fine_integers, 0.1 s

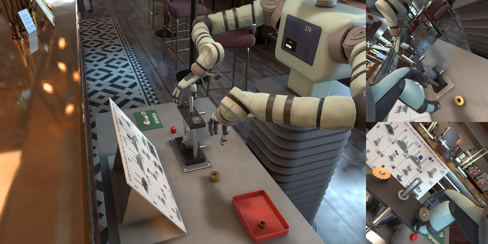R 479 -64 210, 0 0 -100, 100 -4 0, 40, tips 13 13 105, 20 66 105, 6 66 106. L 447 170 204, 0 0 -100, -10 99 0, 41, tips 13 -13 104, 20 -67 105, 6 -66 105. Base. Camera 783 818 750, -26 -78 -56, -95 31 1
47942,-6354,20952,-22653,-21724,4,4010,1259,1297,10486,2026,6556,10518,560,6577,10561,44703,17026,20418,-1642,31358,77,4137,1255,-1257,10436,2035,-6657,10506,561,-6650,10505,0,0,0

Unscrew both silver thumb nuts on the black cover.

47928,-6344,20956,-22646,-21722,-3,4027,1284,1303,10488,2022,6554,10514,558,6585,10559,45794,13289,22252,4518,31144,-29,4129,1269,-1204,10425,1987,-6691,10503,561,-6569,10489,5,18,-1
